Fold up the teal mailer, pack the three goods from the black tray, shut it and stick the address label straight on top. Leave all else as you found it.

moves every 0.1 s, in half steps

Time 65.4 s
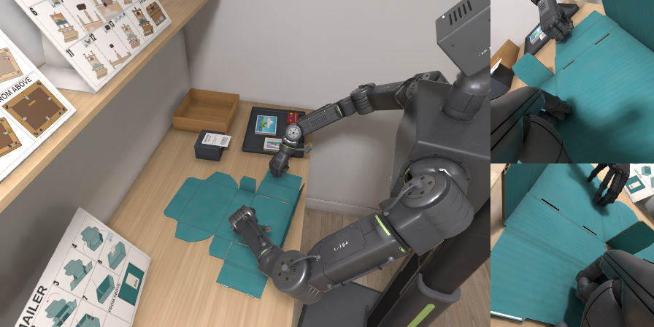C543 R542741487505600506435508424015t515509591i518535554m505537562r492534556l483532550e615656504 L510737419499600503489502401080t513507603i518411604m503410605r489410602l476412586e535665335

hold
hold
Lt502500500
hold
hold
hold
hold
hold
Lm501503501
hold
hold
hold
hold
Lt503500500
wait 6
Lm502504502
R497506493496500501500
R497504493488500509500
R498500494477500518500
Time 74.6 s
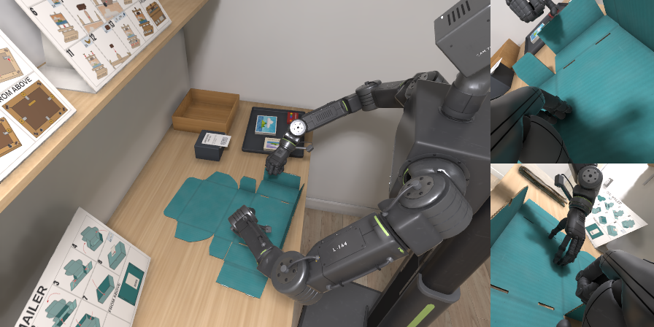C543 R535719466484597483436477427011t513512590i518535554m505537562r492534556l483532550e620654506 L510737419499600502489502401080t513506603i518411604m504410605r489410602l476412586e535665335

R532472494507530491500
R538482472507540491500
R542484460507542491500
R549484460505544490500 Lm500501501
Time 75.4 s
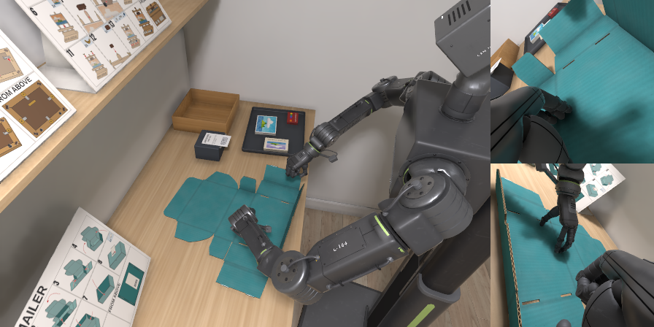C543 R553714457492600496407491465011t513512590i518535554m505537562r492534556l483532550e636651508 L510737419500600502489502401080t513506603i518411604m503410605r489410602l476412586e535665335

R577500478503548490500 Lt499500500m501501502
R582500479503546490500
R584502480503546490500e553512482
R586502479503546490500e550510480
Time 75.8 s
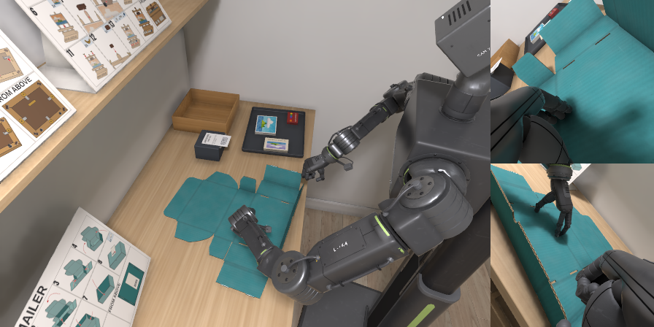C543 R567714453496600499400496492011t513512590i518535554m505537562r492534556l483532550e646654505 L510737419499600502489502401080t513506603i518411604m503410605r489410602l476412586e535665335

R583502481503544490500
R557502486502532493500
R529502493 Lm501502501
hold
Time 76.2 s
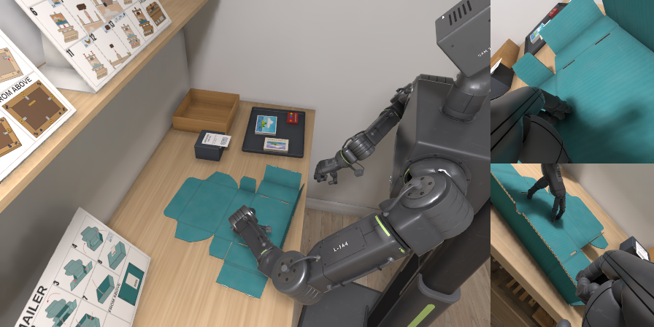C543 R576714451499600500400499509011t513512590i518535554m505537562r492534556l483532550e652655502 L510737419499600502489502401080t513506603i518411604m503410605r489410602l476412586e535665335

R502502499
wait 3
Lm501502502
hold
Lt499500500
hold
Lt499500500
Lt499500500
Ri500499501 Lt499500500
Rt501498504i499495514m500500505r500500501 Lt500500499
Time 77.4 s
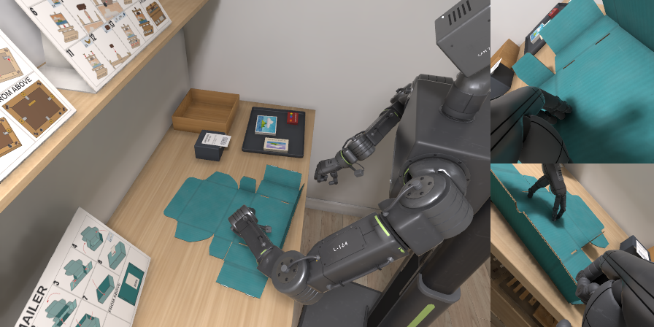C543 R577714451500600500400500509011t513512590i518535554m505537562r492534556l483532550e653656502 L510737419499600502489502401080t513506603i518411604m503410605r489410602l476412586e535665335

Rt501492511i500504538m499504521r500497512l501498507 Lt500501500
Rt501484513i500532550m499525538r498513537l500503526 Lt500500501
Rt500480509i501554538m499544537r497542545l496526540 Lt500500501
Rt500486503i501548515m501547522r497552534l492550531
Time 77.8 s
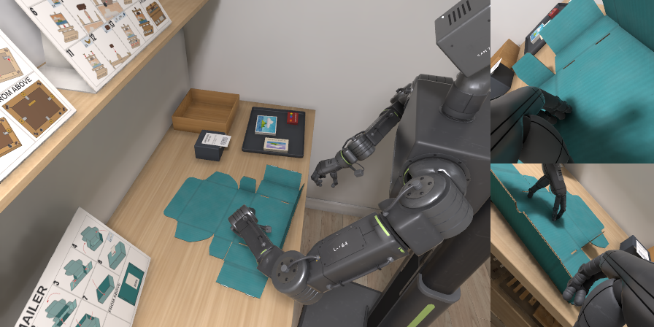C543 R577714451500600500400500509047t514498604i518559605m506556599r490543591l483534576e653656502 L510737419499600502489502401080t513506603i518411604m503410605r489410602l476412586e535665335

Rt499493500i500530499m498532506r500542512l493548513
Rt499497499m499516500r501520500l498533496
Rr501511498l501514495
Rr500507499l501508496 Lm501502501
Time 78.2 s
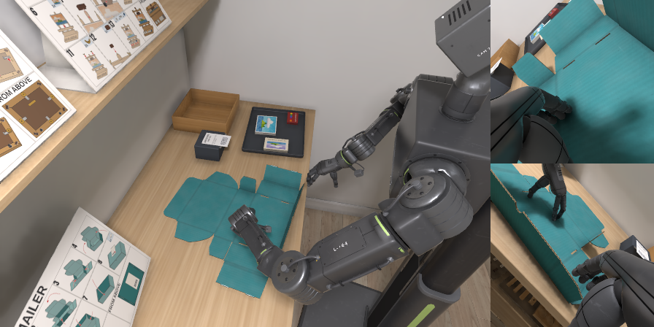C543 R576714451500600500400500509081t513490603i518589604m504589606r490585603l476585588e653656502 L510737419499600502489502401080t513506603i518411604m503410605r489410602l476412586e535665335

hold
Rt500505502i499499501m500499500r500499500l500499501
R495514510t500510502i499495501m500495500r500495500l500496502
R491532521l500497502
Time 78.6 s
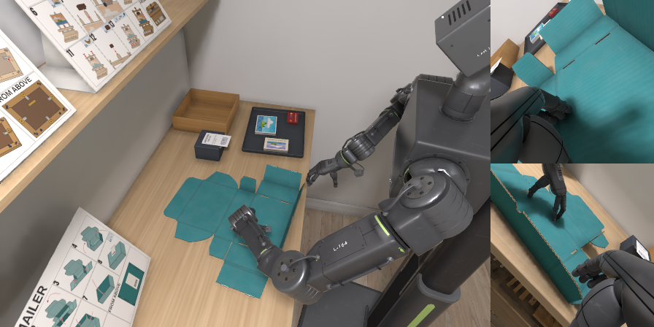C543 R576715452500600500400500509081t513493604i517587605m503588605r490587602l477586587e653656502 L510737419499600502489502401080t513506603i518411604m503410605r489410602l476412586e535665335

R489552526t500506500i500493500r500495500l500498501
R489566521t500503500i500494500m500496500r500495500
R482560515t500502500m500496500r500495500l500498501
R472544515t500504500i500494500m500496500r500495500
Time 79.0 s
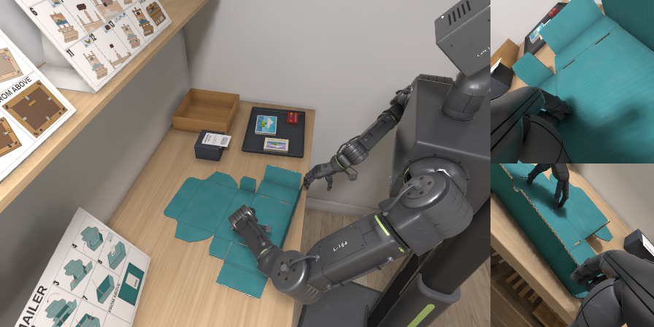C543 R574725456500600500400500509068t513500605i517579605m503582605r490581602l477584588e652657501 L510737419499600502489502401080t513506603i518411604m503410605r489410602l476412586e535665335

R456526519i500494500m500495500r500495500
R443512524m500495500r500495500l500499501
R433502520t500503500i500494500m500496500r500495500l500498501
R425498512t499504500i500495500m500495500r500495500
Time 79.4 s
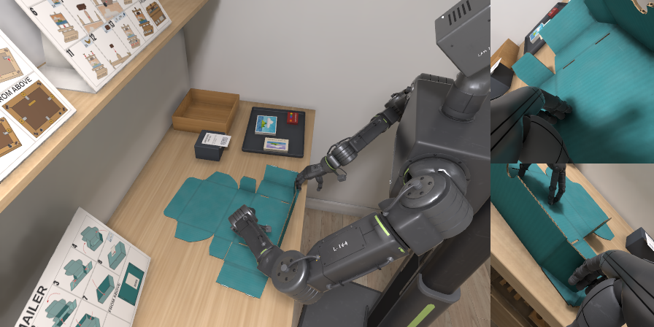C543 R566728459500600500400500509058t513504605i517573605m503575606r490575602l477582589e647661500 L510737419499600502489502401080t513506603i518411604m503410605r489410602l476412586e535665335

R423496496i500495500m500495500r500495500l500496502
R425494478t500503500i500495500m500495500r500495500l500496502e436536480
R433494460t500503500i500495500m500495500r500495500l500495502
R444494445t500503500i501495500m500495500r500495500l500496501
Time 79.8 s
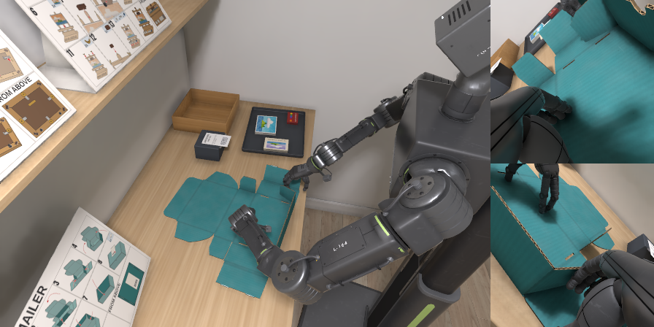C543 R553727457500600500400500510047t513508605i517565605m504569606r490569602l477577591e637667497 L510737419499600502489502401080t513507603i518411604m503410605r489410602l476412586e535665335

R459496434500504500500t500503500i501495500m500495500r500495500l500496501
R475496430500510500500t500504500i501495500m500494500r500495500l500495500 Lm500501502
R489498429500516500500t500504500i500496500m500494500r500495500l500495500
R499500432500520500500t501500500i500496500m500494500r500495500l500496500
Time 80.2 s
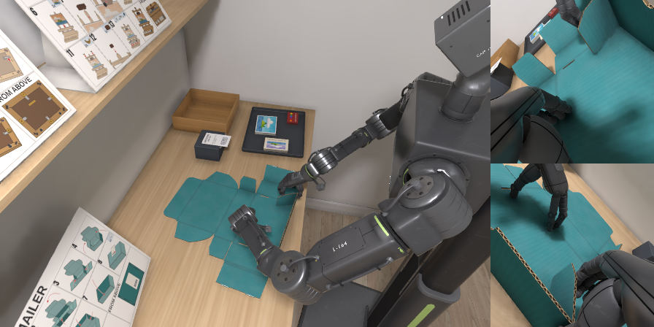C543 R548727446500600500401500514039t511510605i518559605m504562606r490563602l477570592e631675488 L510737419499600502489502401080t513507603i518411604m503410605r489410602l476412586e535665335

R503500441500522500500t502499500i500496500m500494500r500495500l500496500
R503500458500520500500i500501500m500494500r500495500l500496500
R501500476500514500500m500494500r500495500l500496500 Lt500500499
R500500489m500494500r500495500l500496500
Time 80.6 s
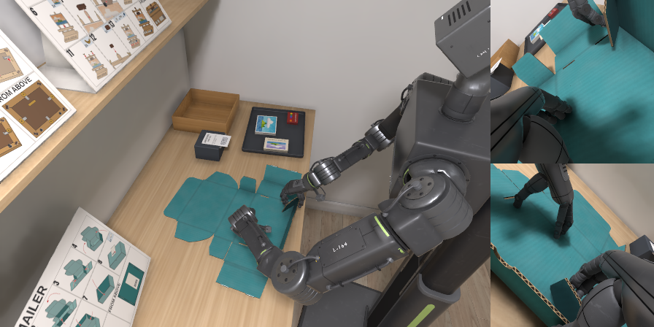C543 R548727438500600500403500526036t513509605i518558605m504555606r490557602l477566592e630680480 L510737419499600502488502401080t513506603i518411604m503410605r489410602l476412586e535665335

Rm500494500r500495500l500496500
Rm500494500r500495500l500495500
R500502500m500494500r500495500l500495500 Lt501500500
Rm500494499r500495500l500495500
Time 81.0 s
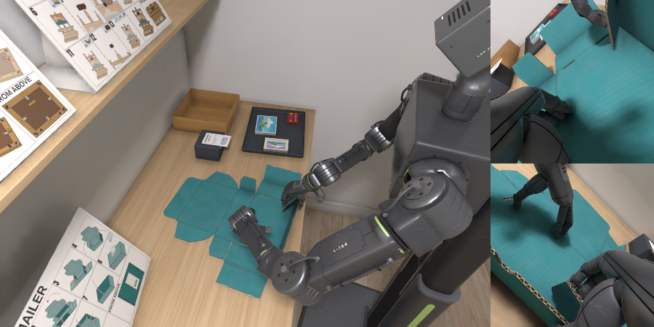C543 R548727437500600500404500527033t513508605i518559605m504549606r490551602l477560592e629681479 L510737419499600503488503401080t513506602i518411604m503410605r489410602l476412586e535665334

Rt500508500i500498500m500498499r500497500l500492500
R500500500t501514498i500495499m500499498l500491500 Lm500502501
hold
R498500501t500511499i500494499m500494498r499497500l501494500 Lm500503501
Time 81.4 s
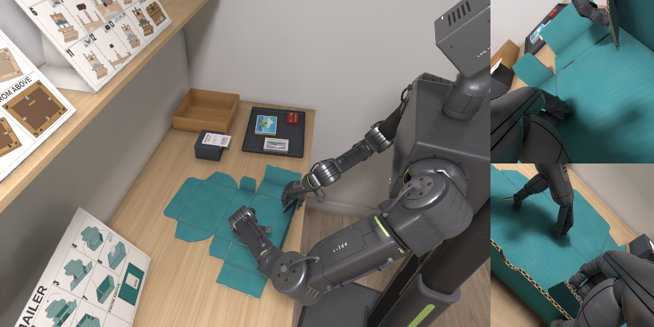C543 R548727437500600500404500527022t513517604i518556605m503547605r490548602l476551592e629681479 L510737419499600503488503401080t513506602i518411604m503410605r489410602l476412586e535665335

Rt500507499i500495499m500493498l501496500
Ri500495500r500497500l500496500
Rt501506499i500496500m500494499r500497500l500496500 Lm501503502
Rt501506499i500497500r500497500
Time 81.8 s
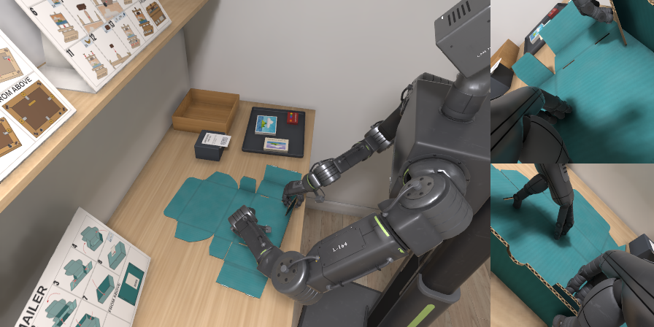C543 R548727437500600500404500527014t513520604i518550604m503542604r489545602l477546592e629681479 L510737419499600502488502401080t513507602i518411604m503410605r489410602l476412586e535665335

Rt500506499i500497499m500495499r500497500l500497500
Rt500507499i500497500r500496500l500497500
Rt501507499i500497500m501496499l500497500
Rt501508499m501496499r500497500l500497500
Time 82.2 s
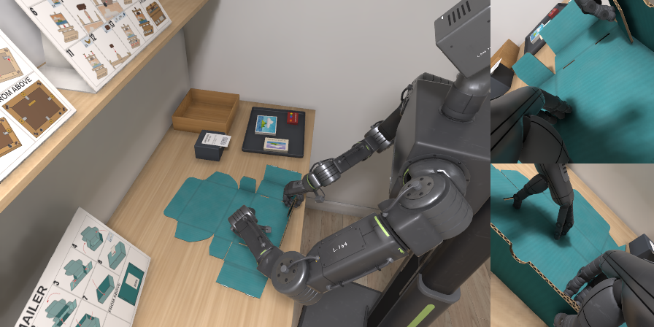C543 R548727437500600500404500527008t512522604i518547604m503540604r489541603l476543592e629681479 L510737419499600503488502401080t513507602i518411604m504410605r489410602l476412586e535665335

Ri500497500m501495499r500497500l500497500
Rt501508499
Rm500494498 Lm500504502
Rt501510498i500498499
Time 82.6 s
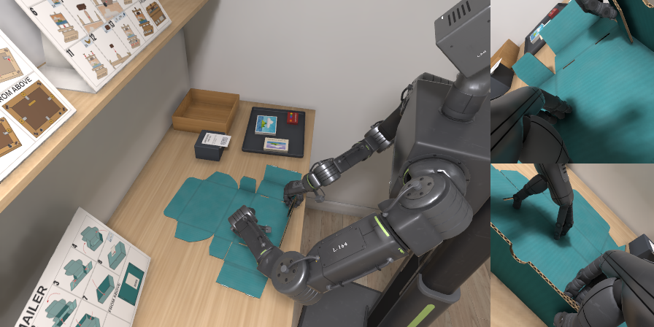C543 R548727437500600500404500526006t512523604i518544604m503539606r489538603l476540592e629681479 L510737419499600503488502401080t513507602i518411604m503410605r489410602l476412586e535665335

Ri500498499m501495498
Rt500504499i500499500m501498499
Rt500499500i500501501m501501500r500501500l500501500
Rt500498500i500502501m500502500r500502500l500502500
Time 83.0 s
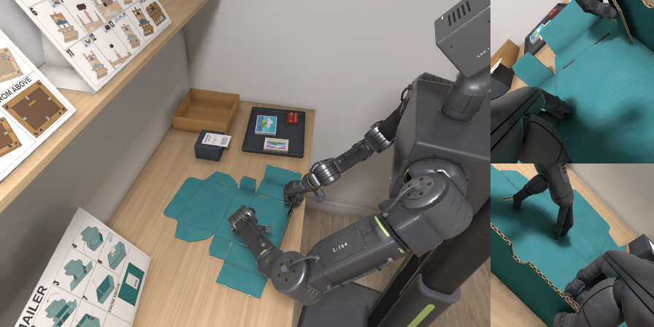C543 R548727437500600500404500526007t512522604i518544604m503540606r489538603l476540592e629681479 L510737419499600503488502401080t513507602i518411604m503410605r489410602l476412586e535665335

Rt500498500i500503500m500502500r500503500l500503500
Rt500498500i500504500m500503500r500503500l500503500
R499500498t500496500i500507500m500506500r500506500l500506500
Rt500491500i500512501m500517499r499519501l500516500
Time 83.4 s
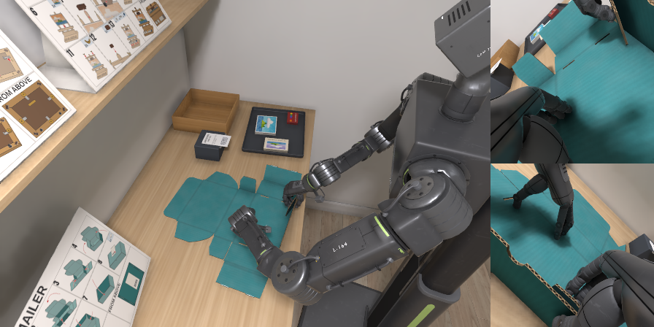C543 R547727437500600500404500527015t512519604i518548605m503544606r489542602l477543592e629681479 L510737419499600503488503401080t513507602i518411604m503410605r489410602l476412586e535665335

Rt501484499i500517500m501524499r499525500l499522500
R500500500t501481499i500520500m500521499r500526500l501521501
Rt500483500i500525499m500518500r501518500l500520499
Rt500486499i500518500m500518500r501519499l500519496
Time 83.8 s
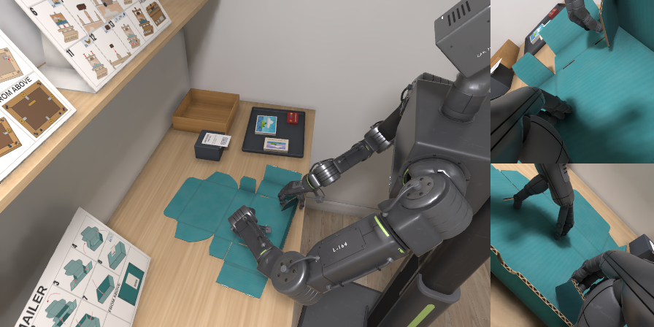C543 R547727437500600500404500527058t513500604i518571605m503568605r489570603l476568593e629681479 L510737419499600503488503401080t513507602i518411604m503410605r489410602l476412586e535665335

Rt500493500i500511500m500515500l500514496 Lm500505502
Rt500498500 Lt502500500
Rt500502501l501504498
hold
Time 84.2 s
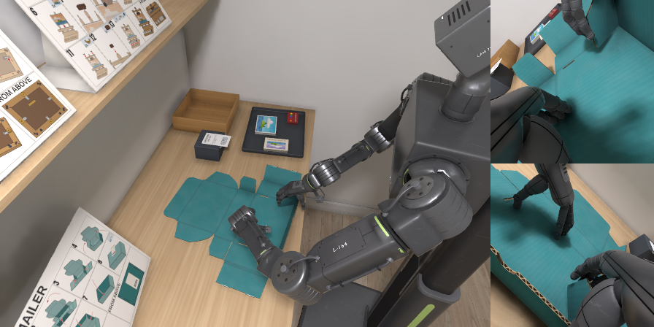C543 R547727437500600500404500527077t513493604i518582605m503583605r489583602l476583589e629681479 L510737419499600503488503401080t513507602i518411604m503410605r489410602l476412586e535665335

hold
Rt500501500
R500498500t500501500l499502499
R496484501
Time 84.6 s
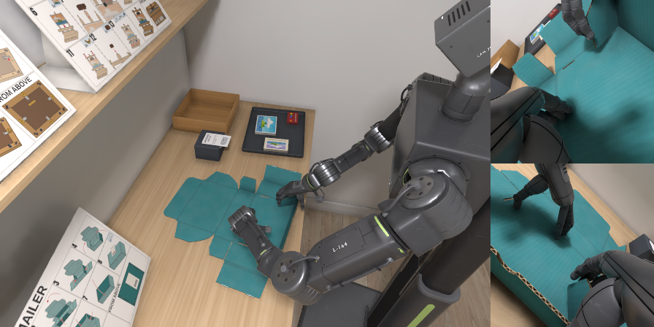C543 R547727437500600500404500527074t513496605i518582605m503583605r489583602l477581589e629681479 L510737419499600503488503401080t513507602i518411604m503410605r489410602l476412586e535665335

R495464504
R501434513501498502500e493484526
R509412524500494506500e502472544
R516418541501484514500
